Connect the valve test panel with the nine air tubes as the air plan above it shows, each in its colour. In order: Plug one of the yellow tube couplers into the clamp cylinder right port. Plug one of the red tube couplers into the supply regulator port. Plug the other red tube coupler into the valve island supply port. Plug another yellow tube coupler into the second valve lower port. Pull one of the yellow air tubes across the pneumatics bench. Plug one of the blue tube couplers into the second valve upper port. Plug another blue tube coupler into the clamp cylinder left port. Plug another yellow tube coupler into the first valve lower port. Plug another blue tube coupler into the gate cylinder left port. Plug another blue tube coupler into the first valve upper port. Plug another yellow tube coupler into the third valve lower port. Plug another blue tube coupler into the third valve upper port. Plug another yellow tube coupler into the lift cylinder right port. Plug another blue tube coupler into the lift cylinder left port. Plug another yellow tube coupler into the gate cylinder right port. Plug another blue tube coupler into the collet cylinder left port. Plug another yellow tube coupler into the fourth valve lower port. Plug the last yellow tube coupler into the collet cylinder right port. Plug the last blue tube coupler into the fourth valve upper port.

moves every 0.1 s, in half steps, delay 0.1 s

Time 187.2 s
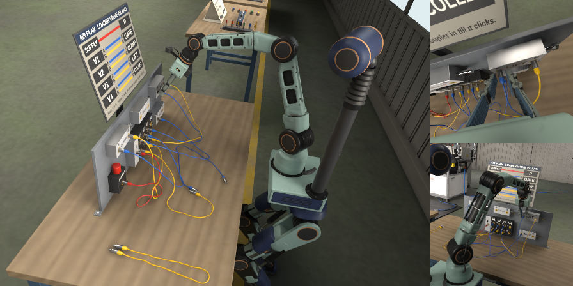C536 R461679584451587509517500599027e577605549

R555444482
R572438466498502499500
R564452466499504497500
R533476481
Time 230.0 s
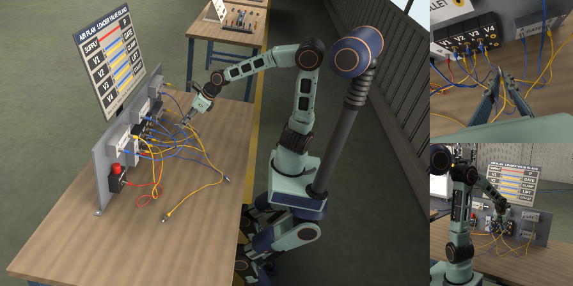C536 R486702555451587509516499599012e593597521

R456546506499498502500e417526460
R447546506e421526483
R435546506
R434544508
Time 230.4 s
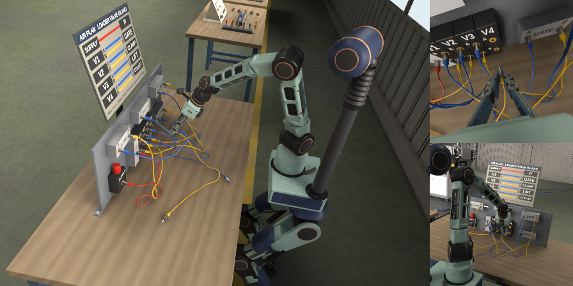C536 R475713558451587508515499599012e573603511

R445534505
R462520503
hold
hold
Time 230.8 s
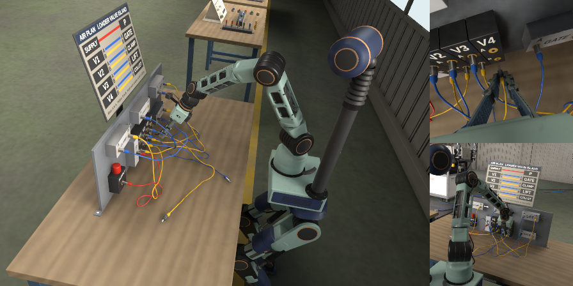C536 R464720559451587508515499599012e559610511

R501498498
hold
hold
hold
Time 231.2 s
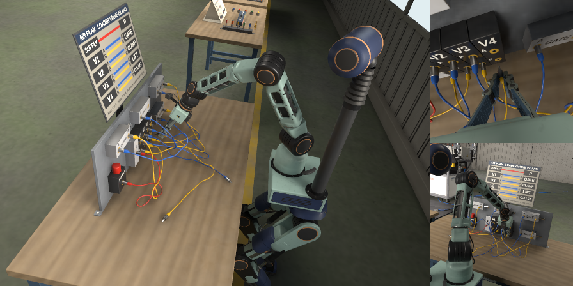C536 R465719559450586508515499599012e559610511

hold
R489500503
R481498506
R481500506503502499500
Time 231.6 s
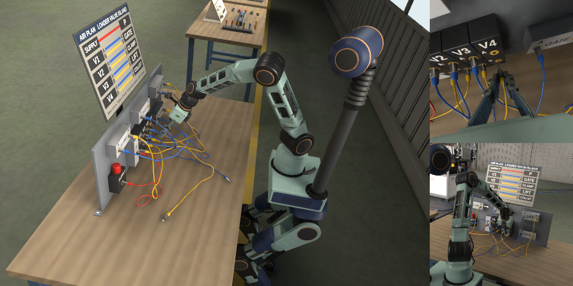C536 R463719559450586508515499599012e558610511

R486500504502502501500
R488500501
R490500502
R491498500
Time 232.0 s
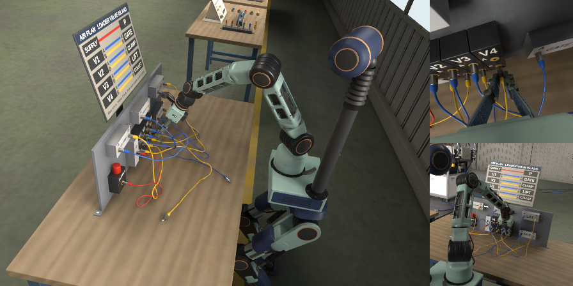C536 R460719560450586509515499599012e556612510

R491498500
R493498501
hold
hold
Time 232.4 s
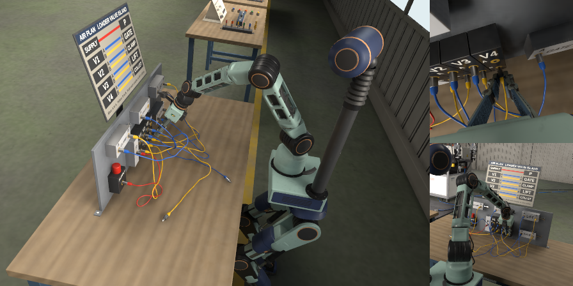C536 R459719560451587509515499599012e555613510

hold
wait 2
R487498500
R478498502
R478498502
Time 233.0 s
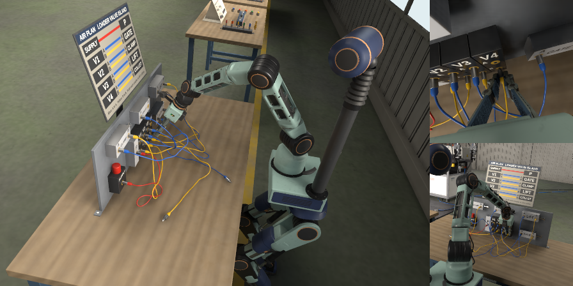C536 R458719560451587509516499599012e554613510

R476498503
R471496503
R473496504
hold
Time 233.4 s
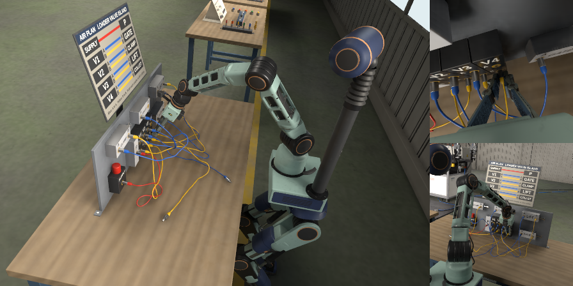C536 R457719560453588508515499599012e552615510

hold
hold
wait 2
R483500502
R493502501
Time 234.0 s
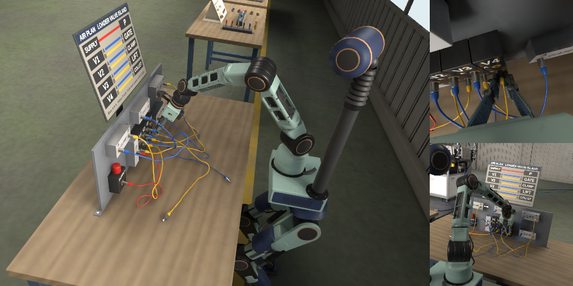C536 R457719560453588508515499599012e551615509

R498502499
R503502499
hold
R503500499
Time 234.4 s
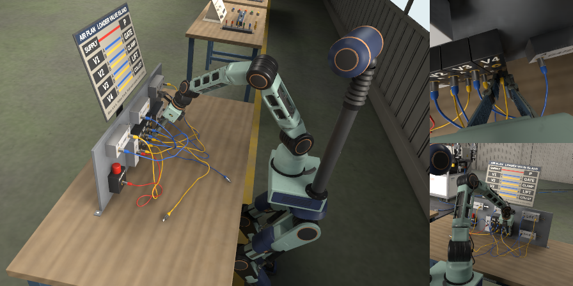C536 R457719560450586509515498599012e553613510

hold
hold
R503500499500500500514
hold
R503500499
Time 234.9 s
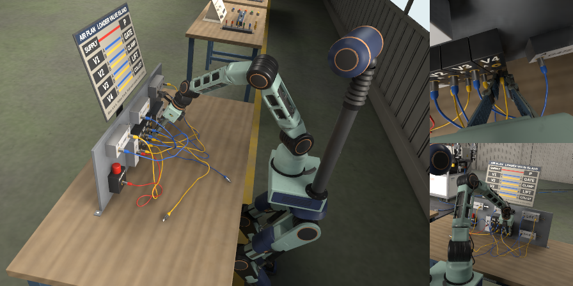C536 R457719560450586509516499599017e553613511

hold
R512488499
R531466496e537478490
R555442491500496500500e565462494
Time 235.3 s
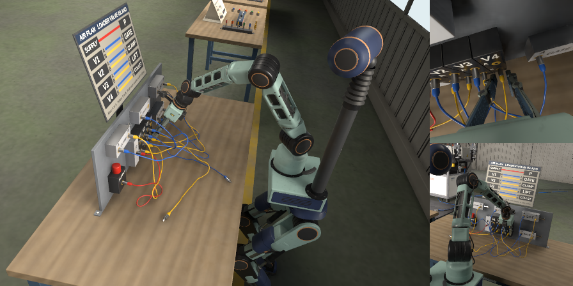C536 R459717560450586509516499599027e555612511

R574428485499490497500e594450507
R589424482499484497507e618446525
R596430481500478500500
R592442477500476500500
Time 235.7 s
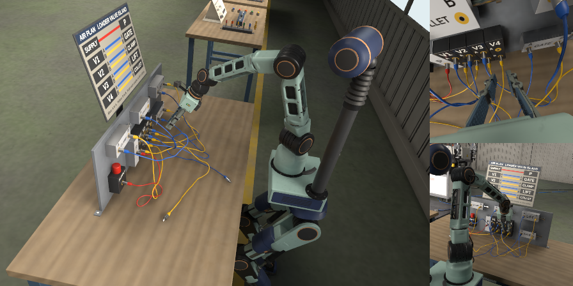C536 R476702557449586505507498600031e575602512

R580460473499478497500
R572468468500480496500e621498610
R567468456499480497500
R568468428501476498500
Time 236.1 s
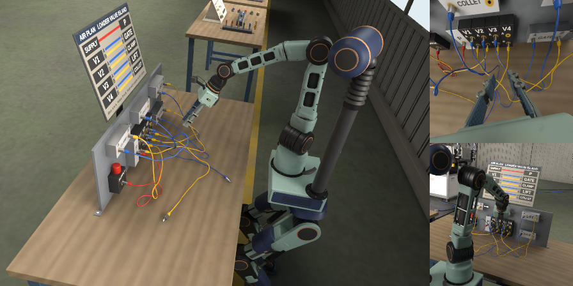C536 R493693550449586496490498599034e604597534

R562478401501472498500
R548490385501470498500
R528502379499470497500
R512510375498470499500
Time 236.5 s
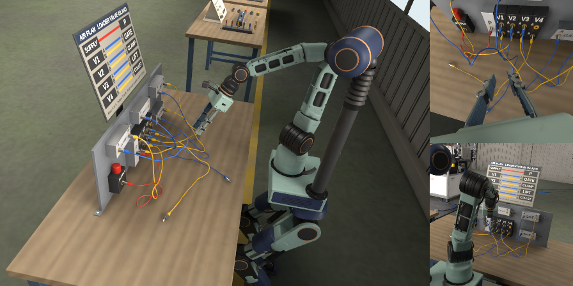C536 R505689528451586487470498595034e622600543

R502516374498470499500
R492522375498470499500
R481524374498468499500
R476526379498470499500
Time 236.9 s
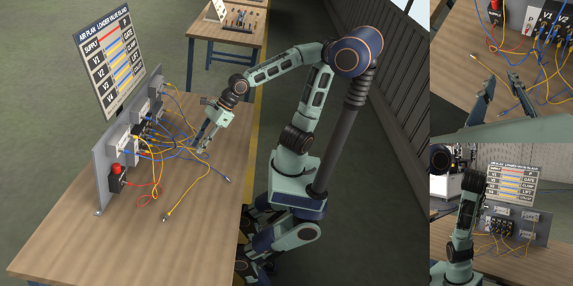C536 R504693502456587477450498587034e615599541

R470530378498470499500
R465532379497470501500
R457534384499470502500
R447538392499470502500
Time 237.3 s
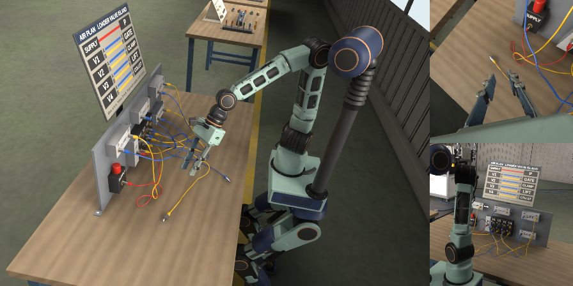C536 R497700476463587467432499574034e599597526

R442550410497470501500
R446572435497472501500
R460584460496476503500e420540433
R479580484496484503500
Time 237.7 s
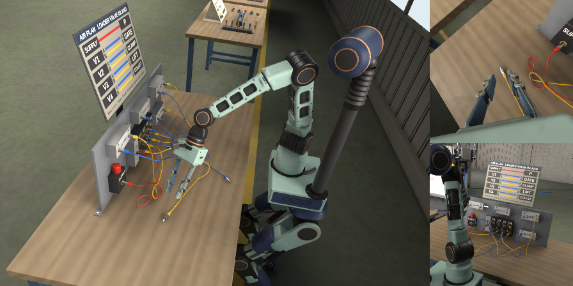C536 R486713459471587461418499558034e581602501

R495556497
R499526502499498502500
hold
hold
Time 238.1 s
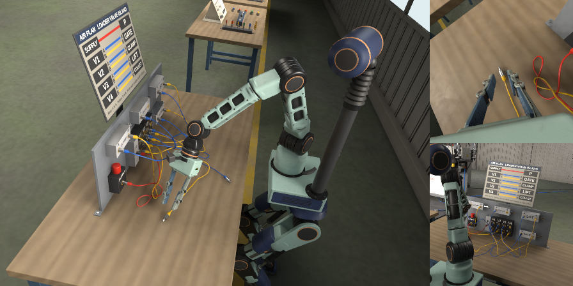C536 R485723458472587458415499553034e572607496

hold
R497522494500490500491
R492544489500482500500
R490548493500482500500
R496536495500488500500
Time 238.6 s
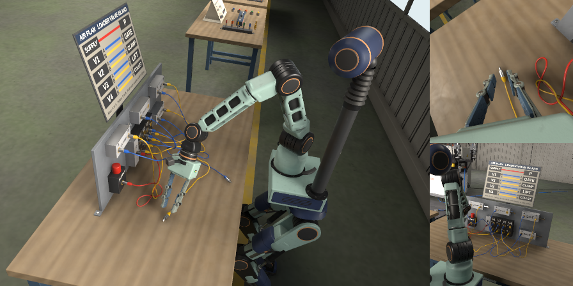C536 R484728457475587457412499548028e568610494

R498526499500494500500
R498522499
R500512500
hold
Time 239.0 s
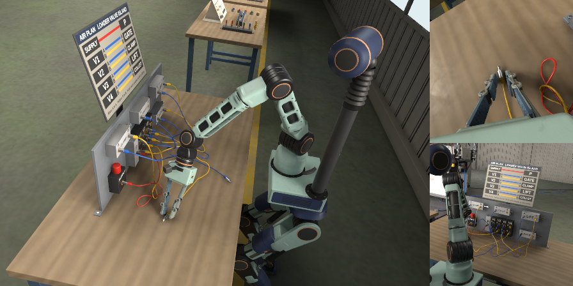C536 R483734456478587455409499542025e562613493

R502504501500500500476
hold
hold
hold
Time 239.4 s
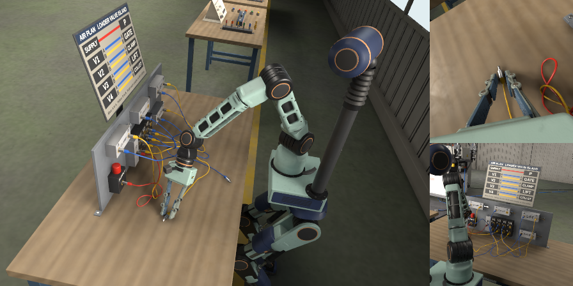C536 R484734456478586455409499542019e562613493

hold
hold
R497502501
hold
